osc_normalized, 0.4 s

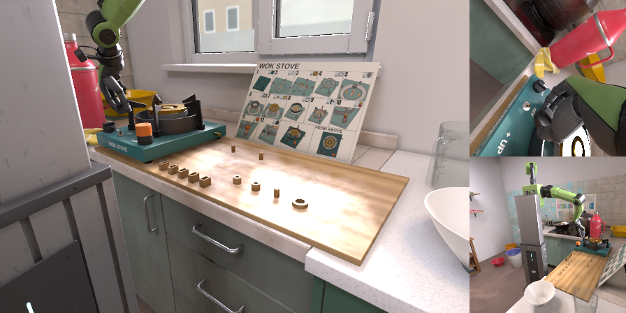R 205 -484 955, -25 -25 -94, 94 -31 -16, 32, tips 15 24 124, 24 71 125, 6 71 125, -10 42 56. Base. Camera -469 91 1097, 43 -83 -35, -89 -46 -2

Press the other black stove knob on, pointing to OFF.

[0.161, -0.002, -0.229, 0.083, -0.170, 0.334, 0.64, 0.000, 0.000, 0.000, 0.000, 0.000, 0.000, 0.000, 0.000, 0.000, 0.000, 0.000, 0.000, 0.000, 0.000, 0.000]
